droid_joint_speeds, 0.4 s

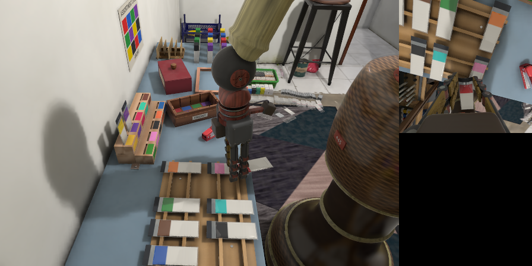R joints -11 27 35 95 1 28 -6, 517 99 61, -10 -2 -99, 28 -96 -1, 39. Torso joints 258. Camera 611 536 553, -1 -76 -65, -100 1 0

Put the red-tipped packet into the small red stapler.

[0.43, -0.16, 0.10, 0.21, -0.13, -0.19, -0.66, 0.71, 0.000]
